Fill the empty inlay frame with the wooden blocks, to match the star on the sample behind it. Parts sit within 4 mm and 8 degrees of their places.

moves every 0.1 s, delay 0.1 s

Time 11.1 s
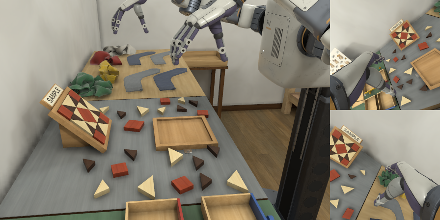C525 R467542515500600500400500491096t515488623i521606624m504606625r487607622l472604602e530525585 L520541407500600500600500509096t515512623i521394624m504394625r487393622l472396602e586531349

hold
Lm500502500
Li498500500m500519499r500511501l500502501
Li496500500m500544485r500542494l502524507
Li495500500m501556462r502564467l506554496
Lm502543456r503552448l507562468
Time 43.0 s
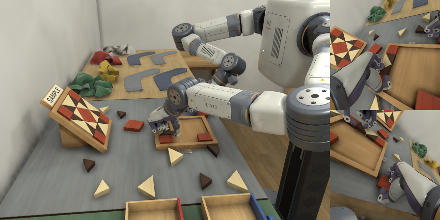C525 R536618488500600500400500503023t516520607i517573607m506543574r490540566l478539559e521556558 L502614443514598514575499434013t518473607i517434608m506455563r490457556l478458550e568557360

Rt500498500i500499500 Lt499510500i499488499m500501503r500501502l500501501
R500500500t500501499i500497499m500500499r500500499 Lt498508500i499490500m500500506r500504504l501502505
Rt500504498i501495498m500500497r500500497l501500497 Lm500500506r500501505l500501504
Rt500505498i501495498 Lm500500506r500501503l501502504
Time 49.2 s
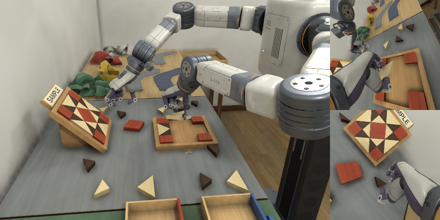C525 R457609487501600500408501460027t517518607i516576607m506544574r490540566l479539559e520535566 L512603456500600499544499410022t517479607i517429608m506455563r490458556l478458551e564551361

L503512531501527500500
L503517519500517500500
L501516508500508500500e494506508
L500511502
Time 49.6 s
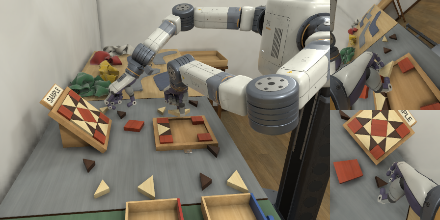C525 R457612487500600500409500459027t517518607i516576607m506544574r490540566l479539559e520536565 L513608468500600500511500401022t517479607i517429608m506455563r490458556l478458551e553556372

R500500500 L500505500
hold
hold
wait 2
R500503500t500506499i500495500 L500501500501501499500
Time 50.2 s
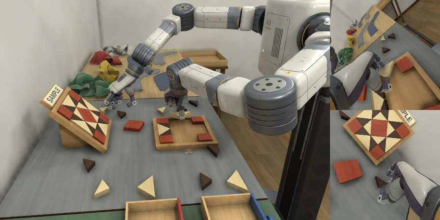C525 R457612487500600500409500459027t517518607i516576607m506544574r490540566l479539559e520536565 L513610468500600500510500401022t517479607i517429608m506455563r490458556l478458551e552556373

R500506500 L500502500501502498500
R500510500500501500500 L500504500501502497500
R500511500t500500499i500499500r500500499 L499505500
R501511500t500500501i500499500r499500500 L500508500
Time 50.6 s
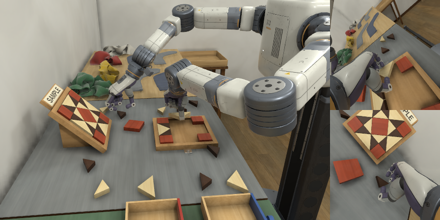C525 R457615487500600500408500460019t517523606i517571607m506544574r490540566l479539559e520538564 L513611468503600501508501400022t517479607i517429608m506455563r490458556l478458551e552558374

R500509500t500497500i500498500r500500499 L500510500
R500506500t500502500i501495499m500500498r500500498l500501498 L500509500
Rt500501500i500499500m500499500r501500500l500501500 L500507500
Rt500504499i500498499m500500499r500500499l500500499
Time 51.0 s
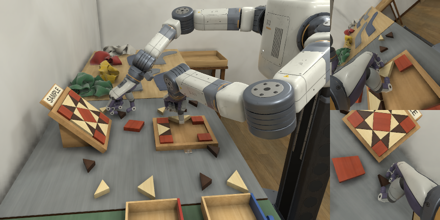C525 R457618487500600500408500460020t517522606i517569607m506544574r490540565l479539559e520540564 L513614468503600501508501400022t517479607i517429608m506455563r490458556l478458551e552559374

Rt501500500i499503501m500500501r500500502l500500501 L499501501
Rt500499500
Rm500500501r500500501
L500500500
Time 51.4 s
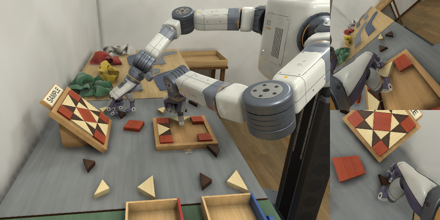C525 R457618487500600500408500460018t517524606i517570607m506544574r490540566l478539559e520540564 L513615469503600501508501400022t517479607i517429608m506455563r490458556l478458551e552560374

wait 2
Rt501505500i501495500 Lt499497499i501504498
Lt501500500i500501500
Ri501495500 Lt500502500i500498500
Ri500495500 Lt499504500i499495500
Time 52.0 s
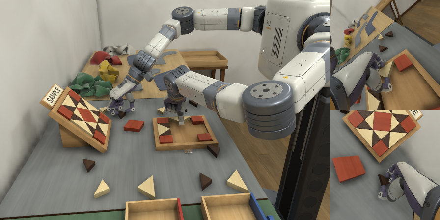C525 R457618487500600500408500460014t517527606i518567608m506543574r490540566l478539559e520540564 L513615469503600501508501400023t517480607i517429608m506455563r490458556l478458551e552560374

Rt500498499i500498499 Lt499505500i499494500m500500501
Rt500501499i501496498m500500498r500501498l501500499 Lt499502500m500501505r500502503l500501501
Rt500505498i501495497m500500497r500500497l501500497 Lm500500506r500502506l500502505
Rm500500497r500500497 Lm500500506r500501505l500502504
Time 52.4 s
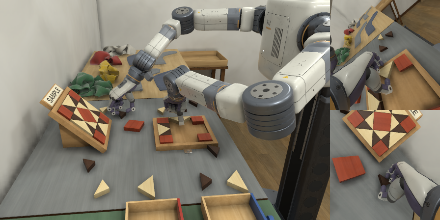C525 R457618487500600500408500460014t518526606i518565607m506544572r490540564l479539558e520540564 L513615469503600501508501400029t516484607i516423608m506456567r490460559l478459552e552560374

Rt500507498i501494498m500500497r500500497 L500495500m500500506r500500503l501501506
Ri501493498m500500497r500500497l500500498 L500487499m500501505r500500502
R500496500m500500497r500500497l500500498 L497479490500496500500r500500502l501500504
R500487499m500500497r500500497l500501498 L493475476500488500500r500500502l500500502
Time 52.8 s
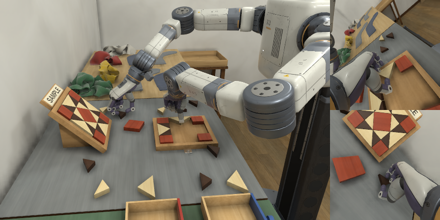C525 R457617487500600500408500460013t518527607i518566608m506544569r490540561l479539555e520539564 L512610467503600501510501400029t516483607i516423608m506456573r490460563l479461558e553557373

R507477497500504500500 L489479460500479500500m500500501r500500502
R521469493500510500500m500500497r500501497l500501498 L485489448500472501500r500500502e533484468
R538473488500518500500 L484498442500469501500r500500502
R551485483500525500500m500500497l500501498 L483500440500468500500
